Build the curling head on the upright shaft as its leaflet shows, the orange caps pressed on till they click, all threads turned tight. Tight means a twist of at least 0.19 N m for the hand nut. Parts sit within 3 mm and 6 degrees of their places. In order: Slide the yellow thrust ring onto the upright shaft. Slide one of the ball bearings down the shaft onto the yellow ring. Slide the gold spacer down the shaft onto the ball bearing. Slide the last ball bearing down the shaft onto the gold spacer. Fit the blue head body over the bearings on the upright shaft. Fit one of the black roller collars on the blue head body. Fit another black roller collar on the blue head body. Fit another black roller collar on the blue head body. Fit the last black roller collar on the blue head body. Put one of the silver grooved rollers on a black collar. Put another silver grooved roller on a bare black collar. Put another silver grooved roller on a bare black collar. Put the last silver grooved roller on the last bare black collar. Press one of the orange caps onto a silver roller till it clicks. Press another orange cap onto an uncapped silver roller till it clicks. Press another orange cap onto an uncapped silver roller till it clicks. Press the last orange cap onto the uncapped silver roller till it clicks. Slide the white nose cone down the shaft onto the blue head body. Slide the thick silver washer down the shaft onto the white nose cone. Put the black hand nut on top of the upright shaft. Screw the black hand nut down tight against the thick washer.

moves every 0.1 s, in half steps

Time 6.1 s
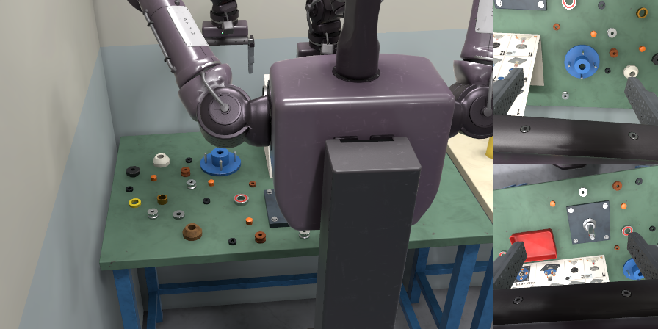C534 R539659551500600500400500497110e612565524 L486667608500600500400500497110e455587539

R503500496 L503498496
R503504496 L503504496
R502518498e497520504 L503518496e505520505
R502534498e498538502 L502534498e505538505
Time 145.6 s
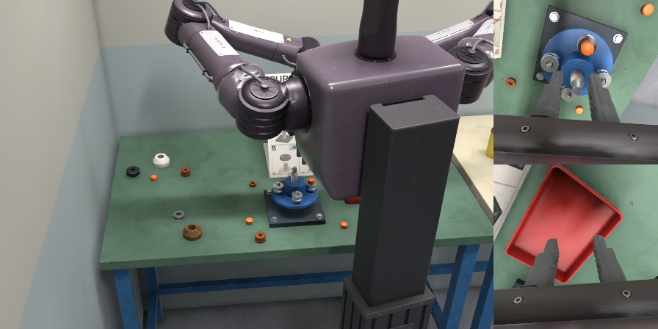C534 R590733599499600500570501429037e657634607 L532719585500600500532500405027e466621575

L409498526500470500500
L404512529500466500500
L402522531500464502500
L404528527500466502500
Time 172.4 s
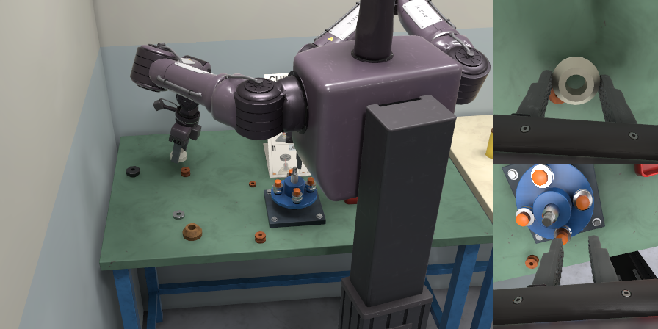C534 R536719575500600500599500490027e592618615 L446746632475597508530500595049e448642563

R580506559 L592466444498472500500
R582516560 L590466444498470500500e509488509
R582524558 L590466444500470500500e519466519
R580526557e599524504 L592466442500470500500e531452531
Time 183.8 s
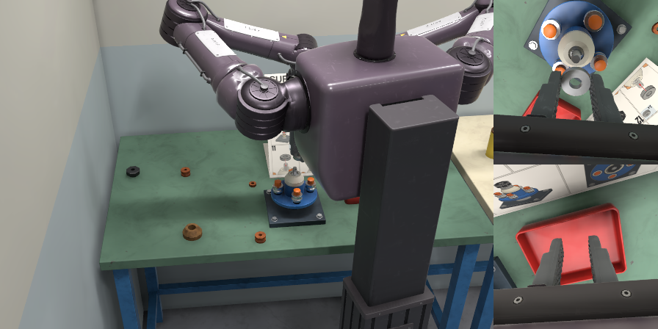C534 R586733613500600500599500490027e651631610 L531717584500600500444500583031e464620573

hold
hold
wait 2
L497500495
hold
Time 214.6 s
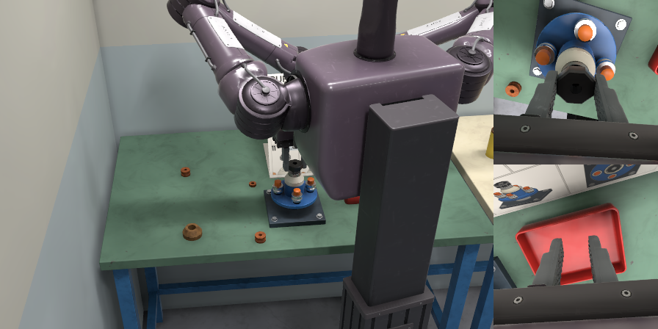C534 R586733613500600500599500490027e651630610 L528724581500600500599500515038e471608572

L499500494498608500500
L499500496498608500500
L497500495498608500500e515480494
L497500495498606500500
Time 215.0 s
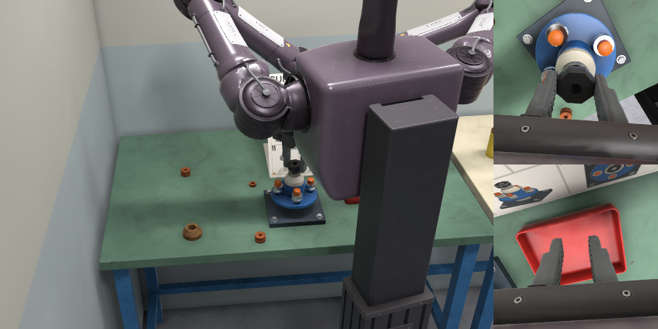C534 R586733613500600500599500490027e651631610 L529724581500600501577500437038e475604571

L497500495498608500500
L497500495498608500500e521478495
L497500495498608500500
L497500495498608500500
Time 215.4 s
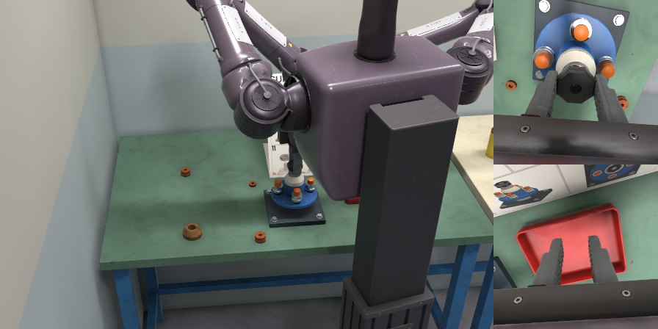C534 R586733613500600500599500490027e651631610 L529724581500600500505500400038e479599570

L497500495498608500500
L496500497500608502500e527478496
L496500497500608502500
L496500497500608500500
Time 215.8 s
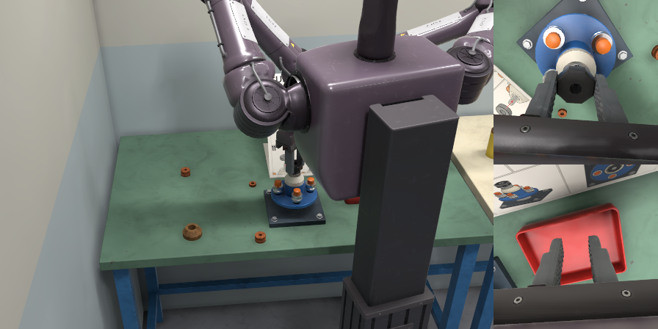C534 R586733613500600500599500490027e651631610 L529724581500600500429500429038e484595569

L496500497500600500512e529482495
L496500497500560502500
L496498497500520502500
hold
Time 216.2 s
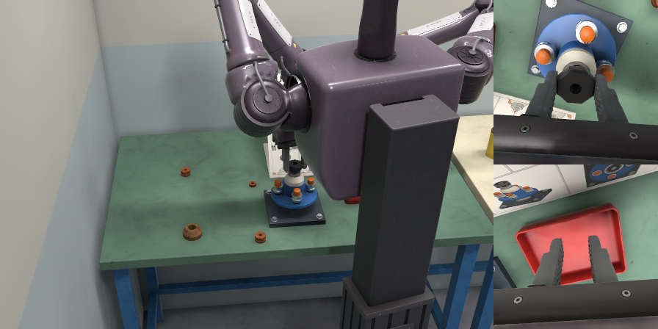C534 R586733613500600500599500490027e651630610 L528724581500600500405500470040e488592567

hold
L500500498
hold
hold
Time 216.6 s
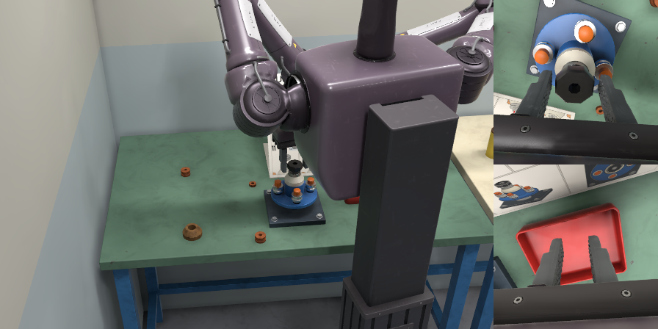C534 R586733613500600500599500490027e651630610 L528724581500600500405500470050e488592568

hold
hold
L498498498500456500500
L498498498500414500500
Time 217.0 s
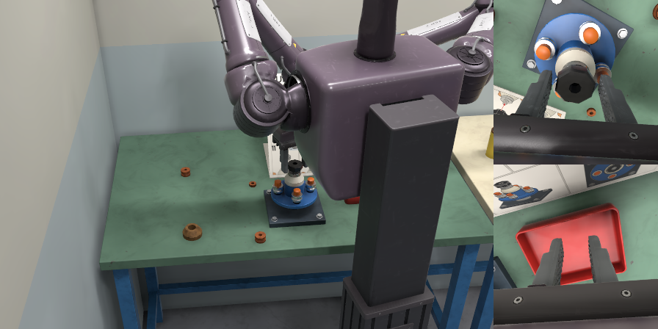C534 R586733613500600500599500490027e651630610 L528724581500600499414499448050e487593568

L498500498502400500500
L498500498502400500500
L500500498500400500500e477518506
L498500498500400500500
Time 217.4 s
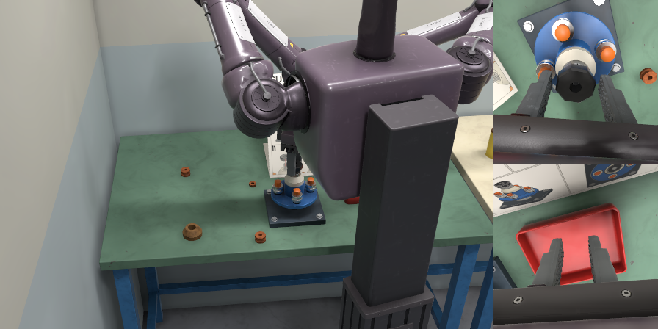C534 R586733613500600500599500490027e651630610 L528724581500600499475499403050e481597570

L501498496500400500500
L499498496500398500500e479518505
L498500498502398500500
L498500498502400500500
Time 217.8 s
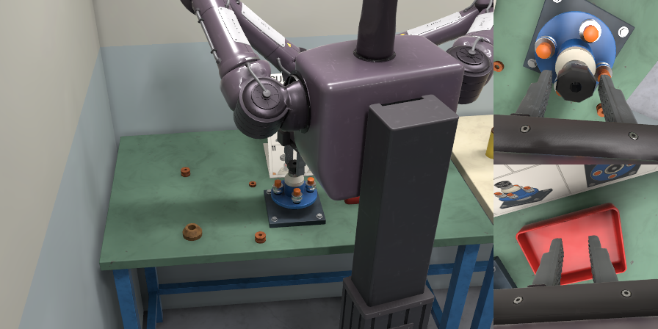C534 R586733613500600500599500490027e651630610 L528724581500600500542500409050e477601571

L500500498500400500500
L500498498500400500500e485518504
L498498498500400500500
L499500496500400500500
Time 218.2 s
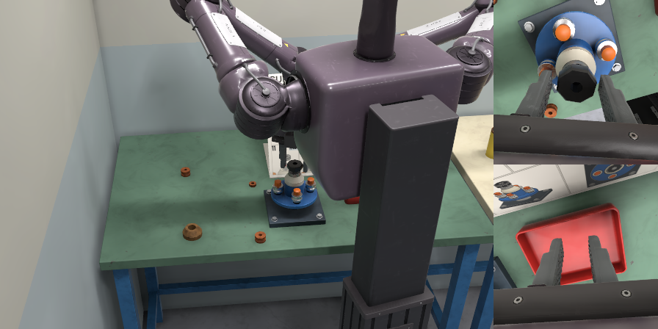C534 R586733613500600500599500490027e651630610 L528724581500600500597500474050e472606571

L498500498500400500500e487520504
L500500498500400502500
L500500498500400502500
L500500498500400500500e486520502
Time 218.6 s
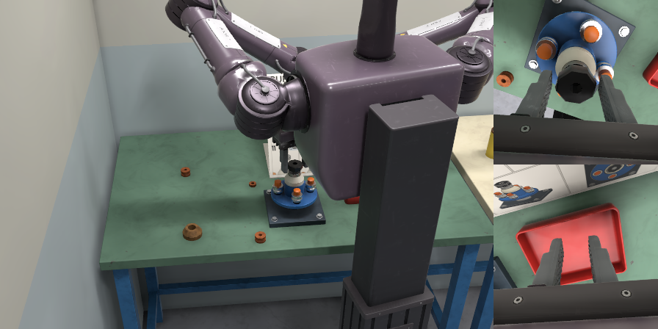C534 R586733613500600500599500490027e651630610 L528724581500600500587500549050e469611573

L498498498500398500500
L499498496500400500500
L499500496502400500500e489518502
L498500498500400502500
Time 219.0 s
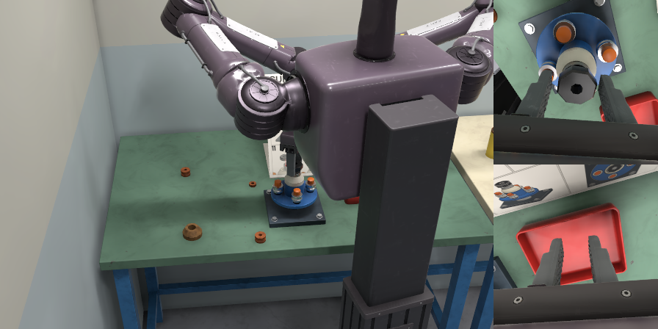C534 R586733613500600500599500490027e651630610 L528724581500600500527500596050e466615573

L500498498500400500500
L501500496500398500500e490518500
L499500496500400500500
L498498498500400500500
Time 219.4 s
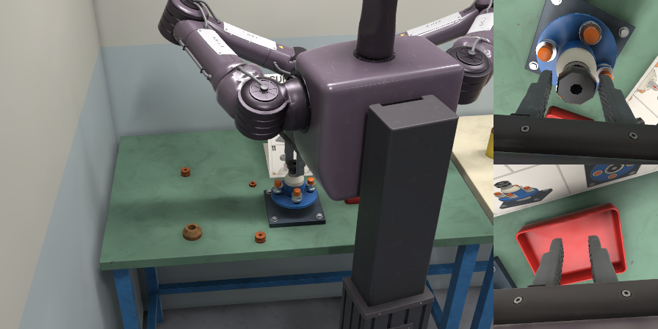C534 R586733613500600500599500490027e651631610 L528724581500600500452500587050e464619573

L500498498500398500500e494516501
L500500498500406500460
L500500498500440500460
L498500498500474500460
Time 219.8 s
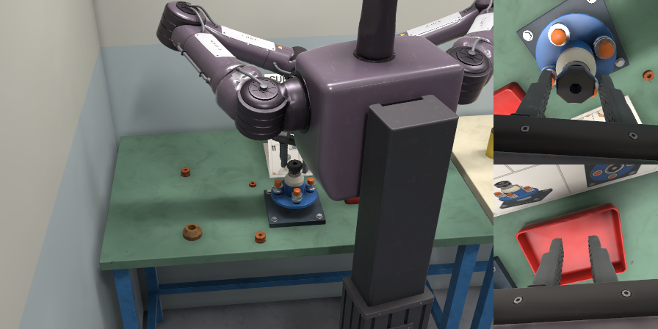C534 R586733613500600500599500490027e652631610 L528724581500600500413500549050e463622573

hold
L498498498500500500461
hold
hold
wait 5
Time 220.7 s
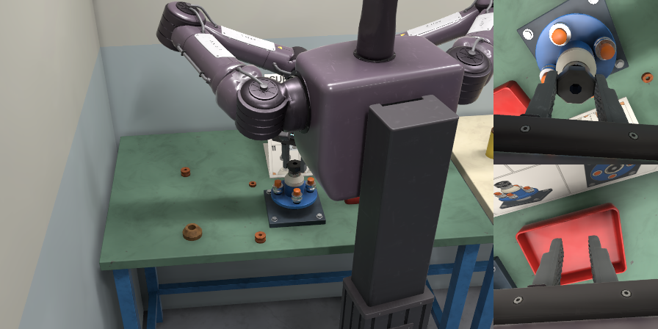C534 R586733613500600500599500490027e651631610 L528724581500600500411500546038e462623573

L500498498500546500500
L500498498500592500500e510484502
L500498498500606500500
L500498498500608500500e510480500
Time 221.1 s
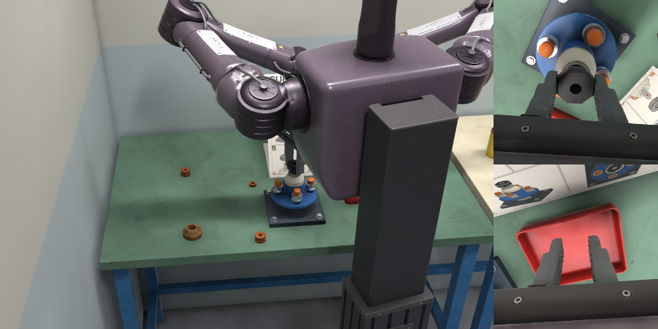C534 R586733613500600500599500490027e651630610 L528724581500600500458500591038e464620573

L500498498500608500500
L500498498500608500500e511478498
L500498498500608500500
L501498496500608500500e511478498
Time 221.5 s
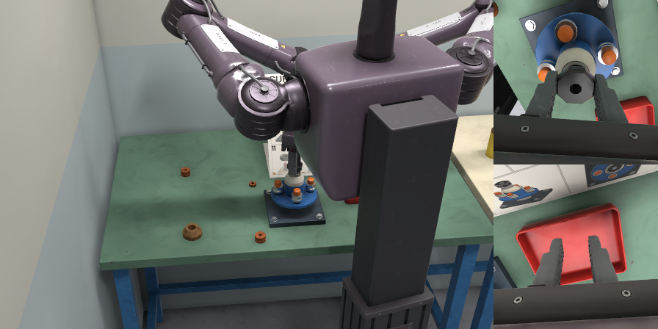C534 R586733613500600500599500490027e651631610 L528724581500600500539500592038e467615573

L501498496500608500500
L501498496500608500500e511476498
L501498496500608498500
L499498496500608500500
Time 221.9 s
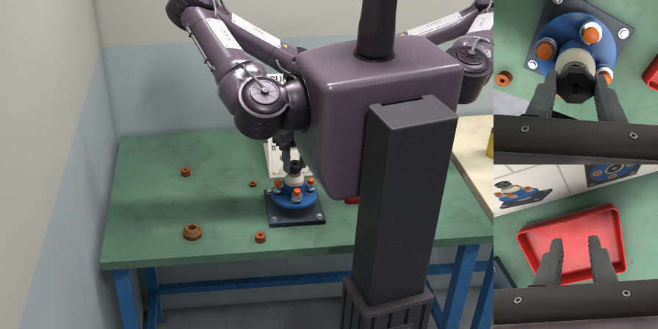C534 R586733613500600500599500490027e651630610 L528724581500600500595500532038e469611573

L499498496500608500500e515478496
L499498496498608500500
L499498496498608500500
L499498496500608500500e515476494
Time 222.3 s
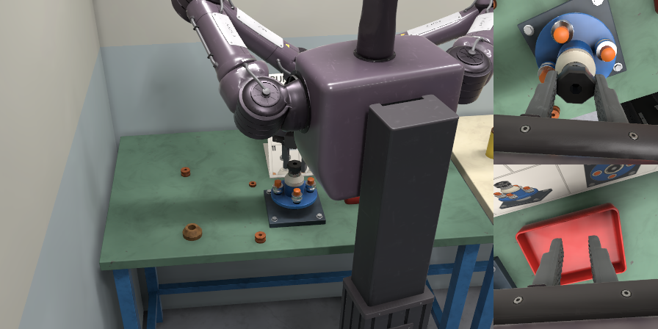C534 R586733613500600500599500490027e651630610 L528725581500600500588500452038e473606572

L499498496500608500500
L499498496498606500500
L499498496498606500500e519478495
L497498495498608500500
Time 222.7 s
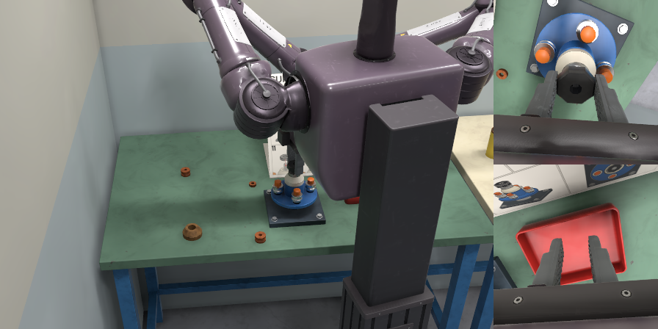C534 R586733613500600500599500490027e652631610 L529725581500600500523500403038e477601571

L497498495498608500500
L496498497498608500500e523478494
L496498497498608500500
L496498497500608500500
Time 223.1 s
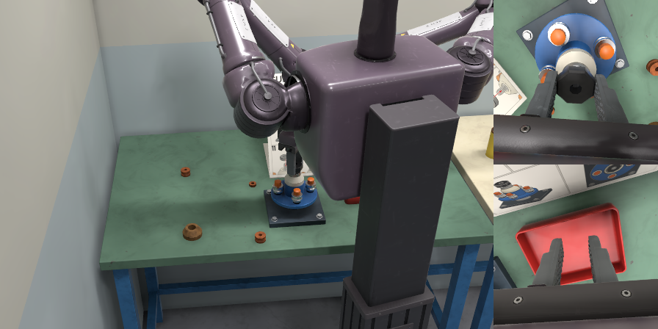C534 R586733613500600500599500490027e651630610 L529725581500600500444500417038e482596569

L498498498500608500500
L498498498500600500512e528480492
L498496498500560500500
L498496498500520502500
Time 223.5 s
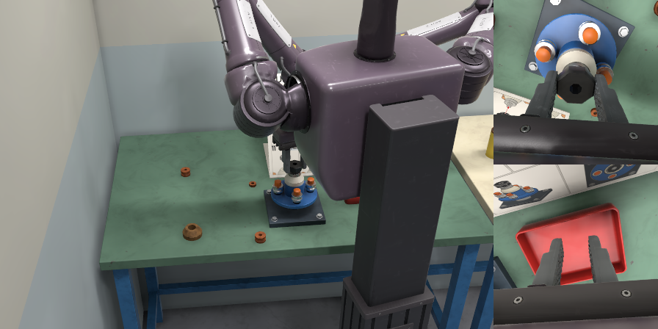C534 R586733613500600500599500490027e651631610 L528725581500600500408500461038e487593568

hold
hold
hold
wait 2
L498500498500456498500
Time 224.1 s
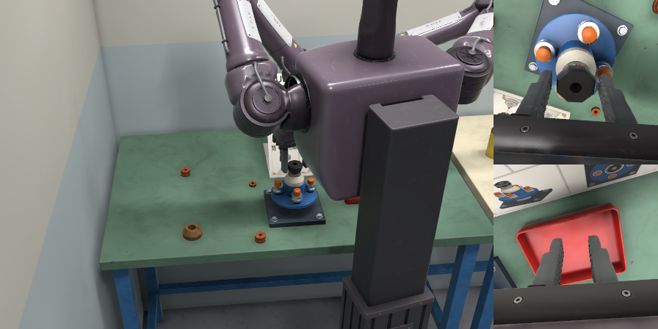C534 R586733613500600500599500490027e651630610 L528724581500600500409500458050e488592568

L498500498500414500500
L498500498500400500500
L498500498500398500500
L498500498500400500500e479518505
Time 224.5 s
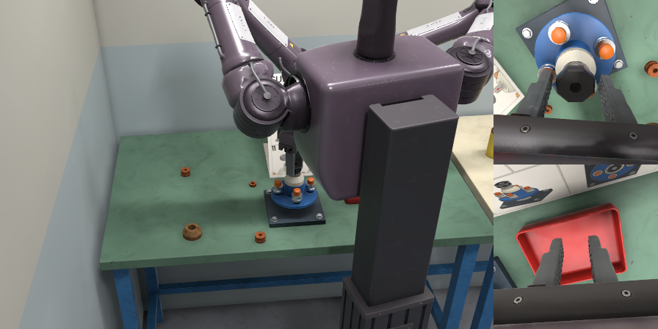C534 R586733613500600500599500490027e651630610 L528725581500600499464499407050e482597570

L498498498500400500500
L500498498502400500500
L501500496500400500500
L499500496500400500500e483518507
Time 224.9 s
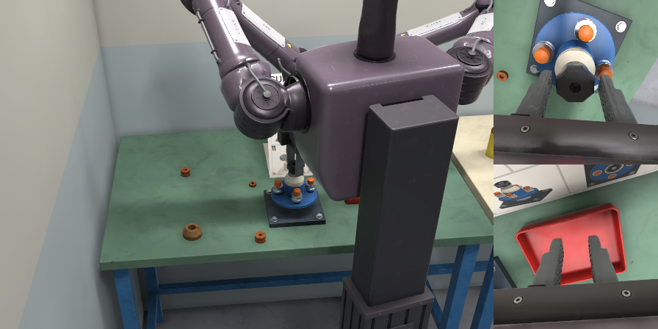C534 R586733613500600500599500490027e652631610 L528724581500600500530500405050e477601571

L498500498500398500500
L500498498500400500500
L500498498500400502500e485520504
L498500498500400502500
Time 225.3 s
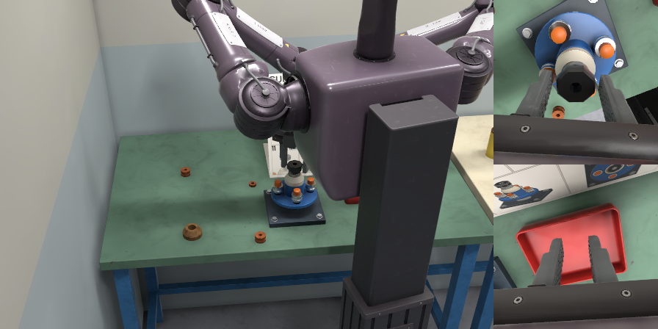C534 R586733613500600500599500490027e651631610 L528724581500600499593500463050e473606572

L499500496500400500500
L498498498502398500500e487518504
L498500498502398502500
L501500496500400500500
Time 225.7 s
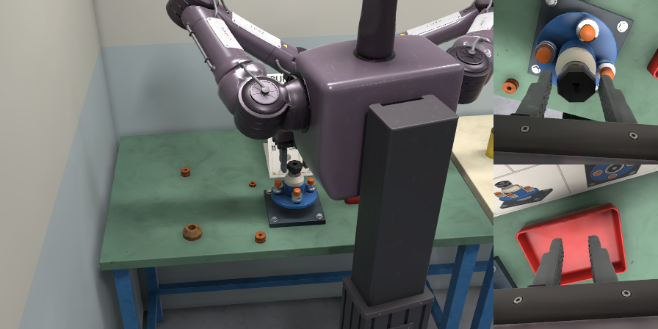C534 R586733613500600500599500490027e651630610 L528724581500600500592500539050e470610573

L500500498500400500500e486520502
L498498498500400500500
L498498498500400500500
L499500496500400500500e491518503
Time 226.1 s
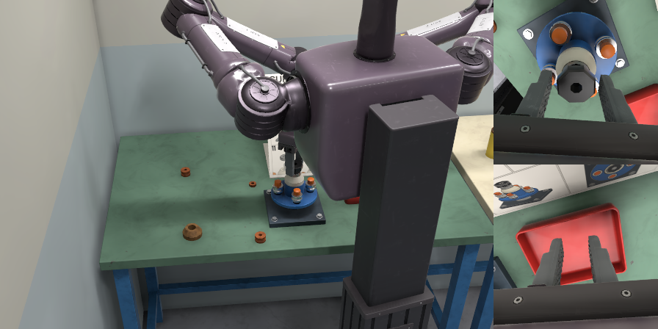C534 R586733613500600500599500490027e651631610 L528724581500600500547500588050e466615573

L500500498500400500500
L500500498500400502500
L500498498500398500500e492518501
L498498498500398500500
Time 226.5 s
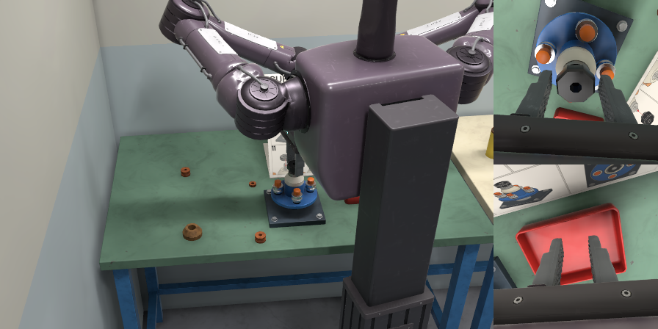C534 R586733613500600500599500490027e651630610 L528724581500600500462500592050e465619573

L498500498500400500500
L499500496500400500500e494518501
L498498498500406500460
L500500498500440500460
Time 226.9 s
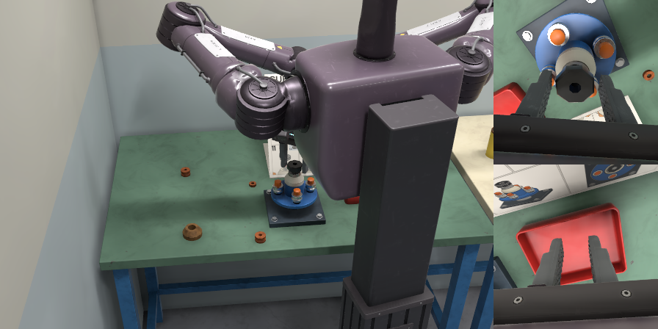C534 R586733613500600500599500490027e651630610 L528724581500600500411500545050e462623573

L500500498500474500460
hold
L499498496500498500460
L498500498500500500490
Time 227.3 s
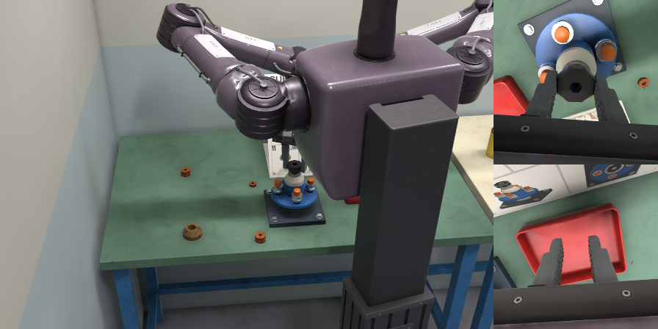C534 R586733613500600500599500490027e651630610 L528724581500600500408500539038e462624573

L499500496500500500490
L499500496500500500490
hold
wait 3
L498500498500548500500
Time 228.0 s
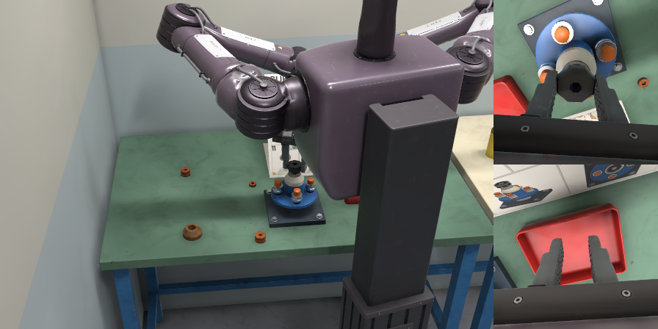C534 R586733613500600500599500490027e651630610 L528724581500600500410500544038e462624573

L498500498500594500500e508480499
L498500498500606500500
L498500498500606500500
L498500498500608500500e510480500
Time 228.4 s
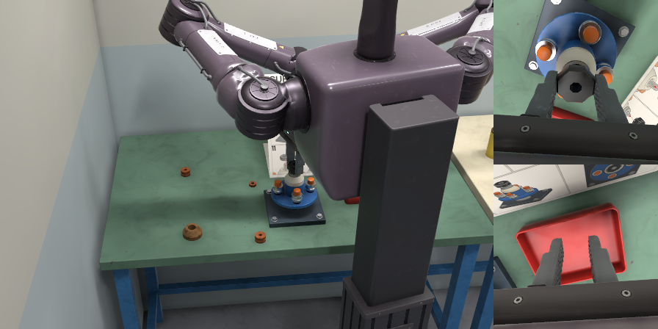C534 R586733613500600500599500490027e651630610 L528724581500600500470500596038e464620573

L498500498500608500500
L498500498500608500500e511478498
L498500498500608500500
L498500498500608500500
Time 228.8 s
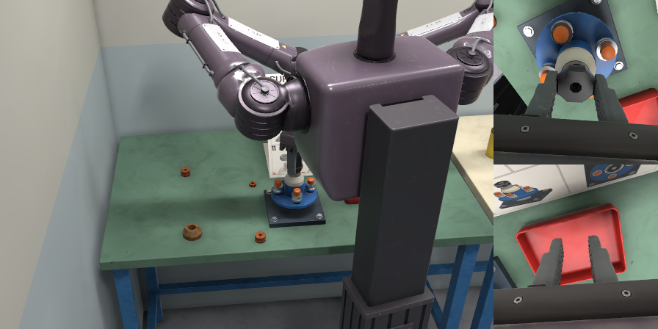C534 R586733613500600500599500490027e651631610 L528725581500600500551500586038e467615573

L498500498500608498500e511476496
L498500498500606498500
L498500498500608500500
L498500498500608500500
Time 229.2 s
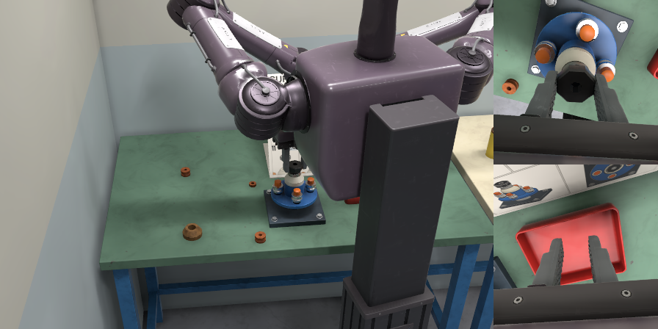C534 R586733613500600500599500490027e651631610 L528725581500600500598500520038e470610573

L498500498498608498500e513478496
L498500498498608500500
L498500498500606500500
L498500498500608498500
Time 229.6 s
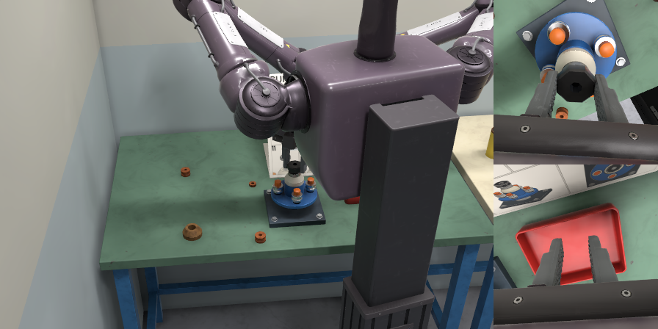C534 R586733613500600500599500490027e651630610 L528725581500600500581500441038e474605572

L498500498498608500500e519478495
L498500498498608500500
L498500498498608500500
L498500498498608500500e523478496
